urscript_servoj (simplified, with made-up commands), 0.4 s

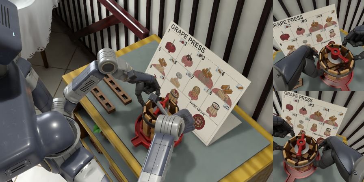R joints 74 79 -89 111 73 -52 47, 488 -207 159, 0 42 -91, 100 0 0, 29, tips 13 16 125, 15 77 125, 6 43 74, -10 40 66, -21 39 60. L joints -44 35 15 102 -8 -92 33, 488 -74 159, 0 -42 -91, -100 -1 0, 29, tips 13 -17 124, 15 -77 125, 6 -44 75, -10 -40 66, -21 -39 59. Torso joints 601. Base. Camera -27 -725 1143, 38 55 -75, 82 -57 0
right: servoj([1.2875, 1.3719, -1.5468, 1.9339, 1.2760, -0.9150, 0.8190])
right: rq_move(178)
right: set_thumb([0.013, 0.016, 0.125])
right: set_index([0.015, 0.077, 0.125])
right: set_middle([0.006, 0.043, 0.074])
right: set_ring([-0.010, 0.040, 0.066])
right: set_little([-0.021, 0.039, 0.060])
left: servoj([-0.7598, 0.6094, 0.2561, 1.7840, -0.1390, -1.6119, 0.5820])
left: rq_move(178)
left: set_thumb([0.013, -0.017, 0.124])
left: set_index([0.015, -0.077, 0.125])
left: set_middle([0.006, -0.044, 0.075])
left: set_ring([-0.010, -0.040, 0.066])
left: set_little([-0.021, -0.039, 0.059])
set_torso([0.601])
set_base([0.000, 0.000, 0.0000])

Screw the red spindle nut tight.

right: servoj([1.2822, 1.3633, -1.5531, 1.9351, 1.2709, -0.9070, 0.8214])
right: rq_move(181)
right: set_thumb([0.021, 0.017, 0.125])
right: set_ring([-0.010, 0.041, 0.067])
left: servoj([-0.7649, 0.6043, 0.2533, 1.7778, -0.1342, -1.5969, 0.5882])
left: rq_move(179)
left: set_thumb([0.021, -0.017, 0.125])
left: set_index([0.017, -0.076, 0.126])
set_base([0.000, 0.000, -0.0001])
